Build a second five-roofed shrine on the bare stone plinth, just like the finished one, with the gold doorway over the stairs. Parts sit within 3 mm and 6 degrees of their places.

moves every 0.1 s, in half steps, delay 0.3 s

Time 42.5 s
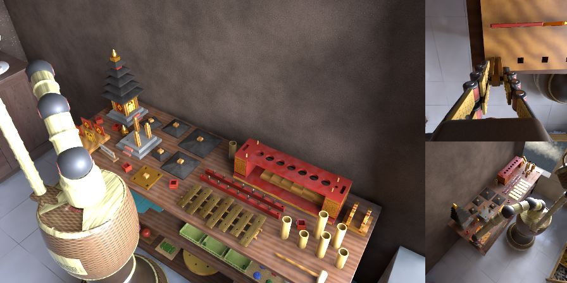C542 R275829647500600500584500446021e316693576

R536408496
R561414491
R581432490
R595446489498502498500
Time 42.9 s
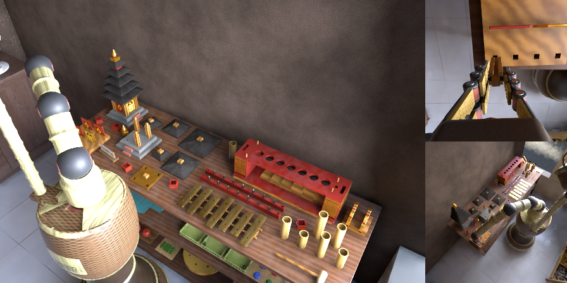C542 R277817647499600500584501446021e318686573

R603462487
R605472487500502498500
R607478487
R609482488
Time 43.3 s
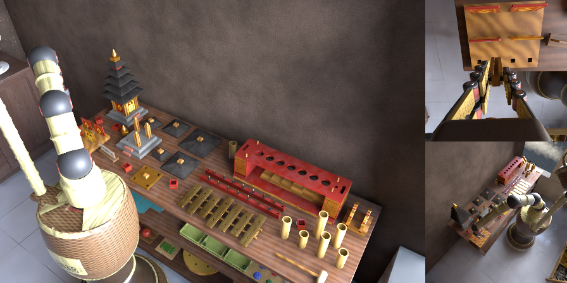C542 R294804645499600500584501446021e328673567

R609486486500502498500
R609488488
R609490488
R609492488498502500500
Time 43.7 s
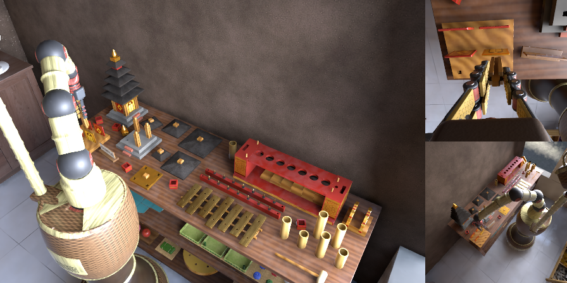C542 R316800643499600500584501445021e340666564

R609498488
R609504488
R605518487
R601528487502502498500
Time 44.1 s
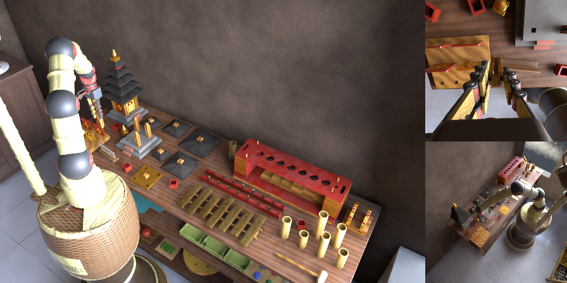C542 R339799641499600500583501444021e351662561

R587548488
R565564491
R538568494
R516556497500500498500
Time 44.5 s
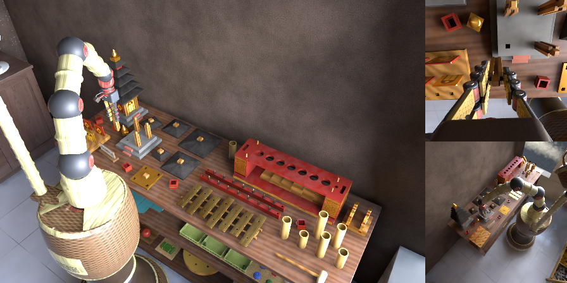C542 R360804639499600500582501443021e361662562

R504534496
hold
R500498496
hold
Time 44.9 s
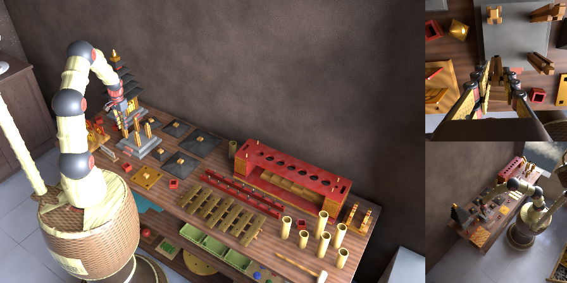C542 R367817639500600499582500443021e366669568

hold
R502498500
R502502498500502502500
R502506496
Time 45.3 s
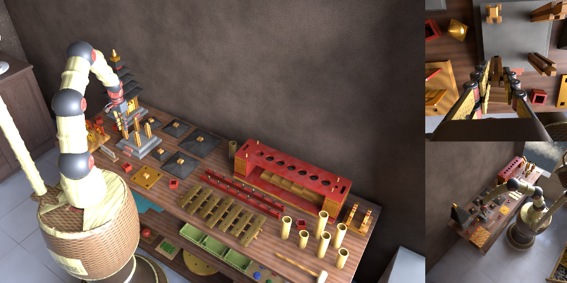C542 R367818638500600500582500443021e366670568

R502506496
R500506498502500500500
R500506498
R500506496
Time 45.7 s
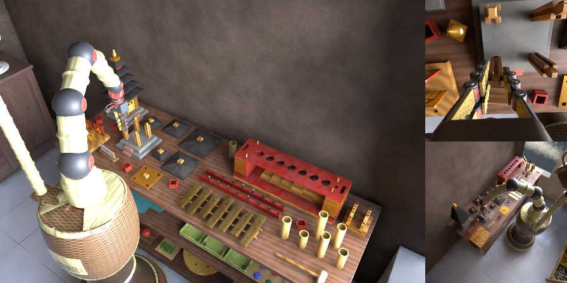C542 R368820638499600500582501442021e366671569

R500506496
R500506498
R500506498
R502506498
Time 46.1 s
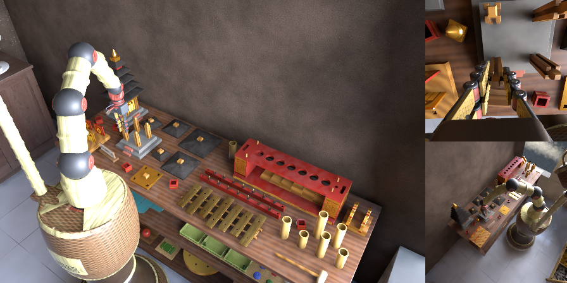C542 R368821638499600500582501442021e366671570

R502506498
R502504498
R500500498
R500496496
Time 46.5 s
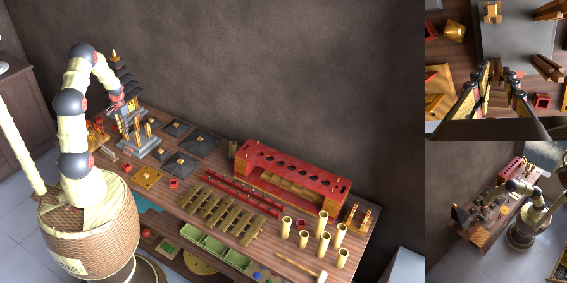C542 R368824638499600500582501442021e366673571

hold
hold
hold
hold
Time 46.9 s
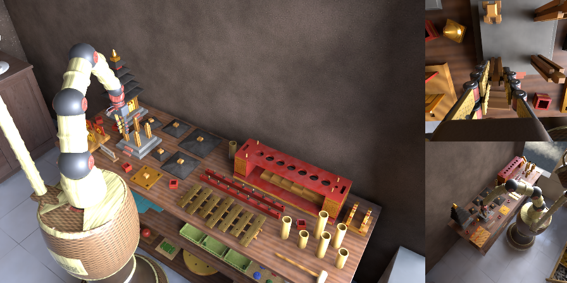C542 R368824638499600500582501442021e366673571

hold
R500496498500500500515
hold
hold
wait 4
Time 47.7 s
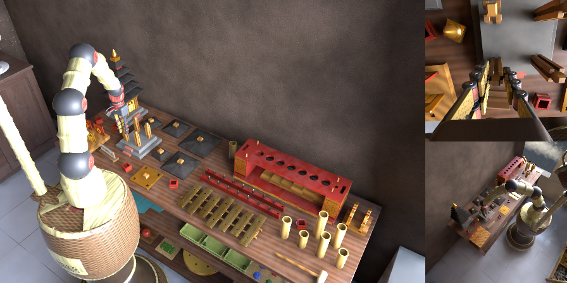C542 R367824638499600500582501442026e366673571

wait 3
R502466498500500500497
R500436498
R498424500500494500500
R492438498500488500500
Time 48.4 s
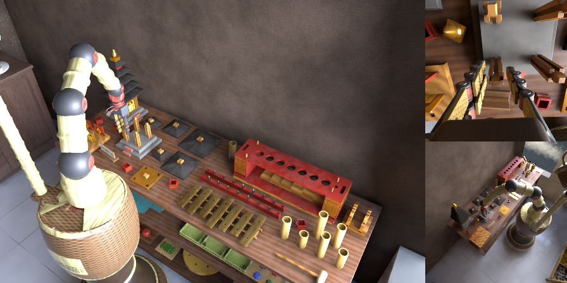C542 R367824638499600500582501442036e366673571

R480456507500478500500
R467472516500468500500
R459488520500464500500
R459494518500462500500
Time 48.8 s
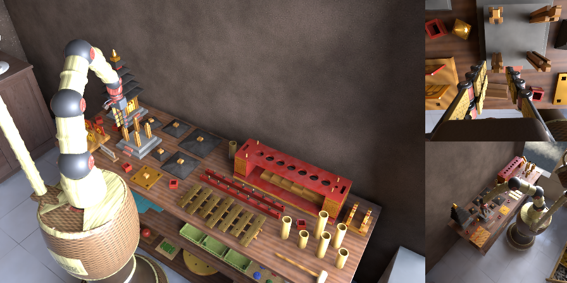C542 R367811638499600501584501446033e365666565

R461496516500462500500
R463496514500462500500
R463500514500462500500
R465500514500462500500
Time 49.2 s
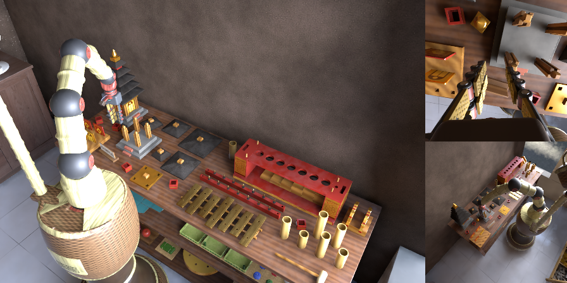C542 R359808643499600500595501468033e361666566

R465502512500462502500
R467502514502464502500
R467502514502464500500
R467504514502462500500
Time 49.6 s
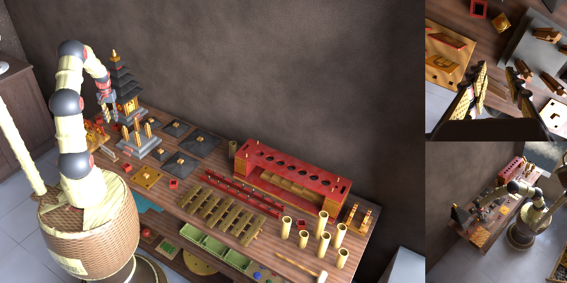C542 R351809646500600500600500495033e357668568

R467502514500462500500
R465502514500462500500
R465504512500462500500
R467506512502462500500
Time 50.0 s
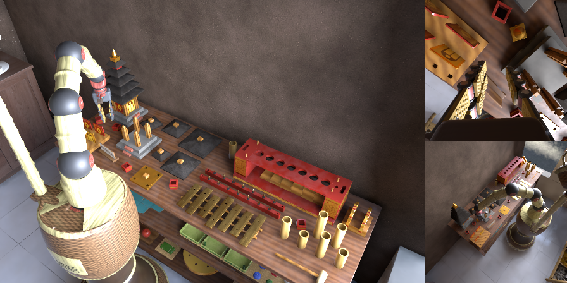C542 R344810649500600500597500522033e354671571

R467506514502464500500
R465508514500464500500
R463508514500462502500
R463512516500462502500
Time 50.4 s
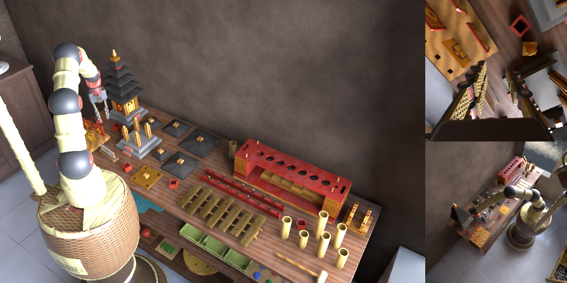C542 R336812653500600500588500548033e350674573

R465516516502464500500
R467520514502466500500
R474522509502472500500
R486520503500480500500
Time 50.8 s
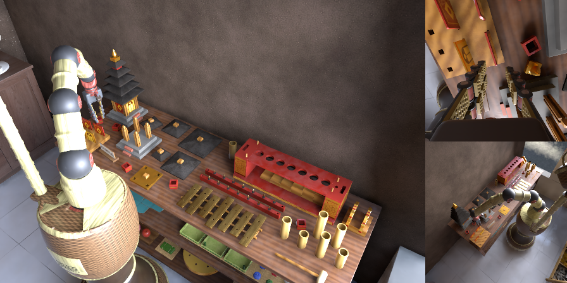C542 R329814657500600499571501570033e346678576

R496510498500490500500
R500500498
hold
hold
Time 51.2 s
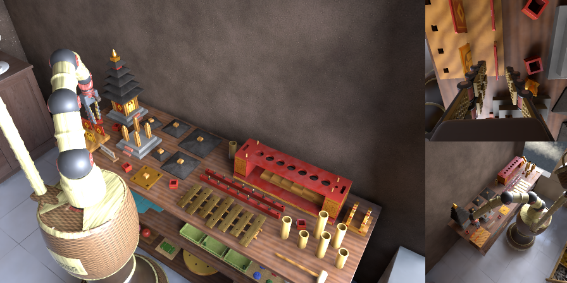C542 R323820659500600499556500583033e342683579

R500520498500500502489
R500544500
R502556498500500500500
R502546500
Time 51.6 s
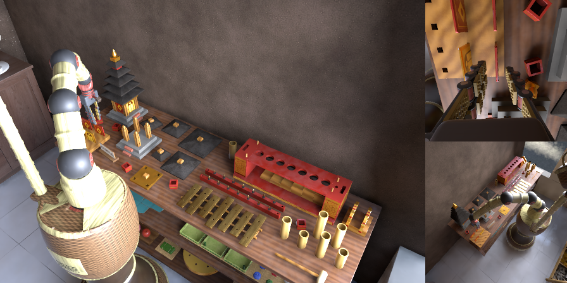C542 R323820659500600500554500584033e342684579

R500532498
R500518496
R500506498
R502500498
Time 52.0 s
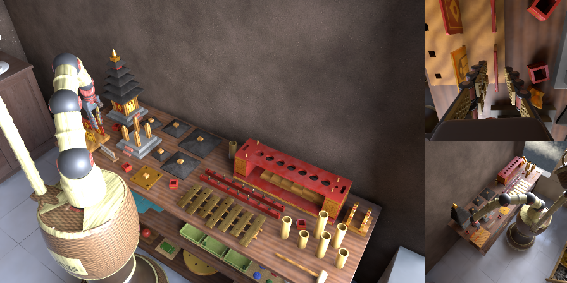C542 R323830660500600499554501584027e342690583

hold
hold
R500496496502500500478
hold
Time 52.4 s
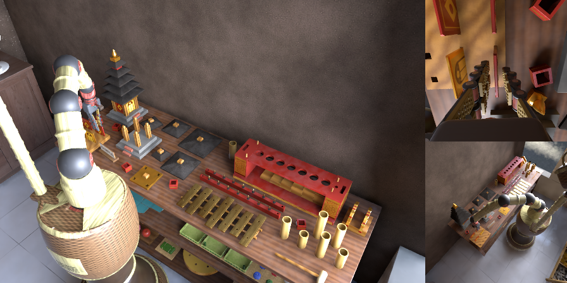C542 R323834660500600500554500584022e341692584

R500496496500500500500
hold
hold
hold
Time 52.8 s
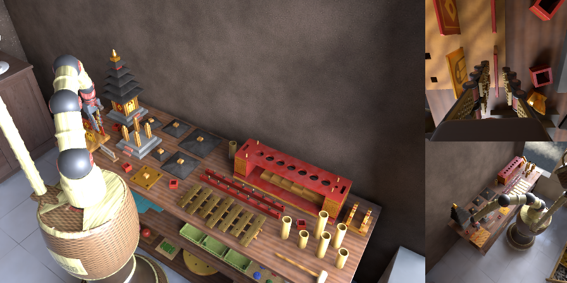C542 R323834659500600500554500584022e341692584

hold
hold
hold
hold
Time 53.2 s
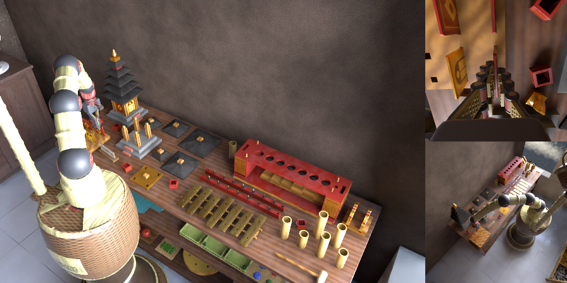C542 R323834659500600500554500584005e341692584

R502492498
R502476498
R502454498500502500500
R504428496500512500500
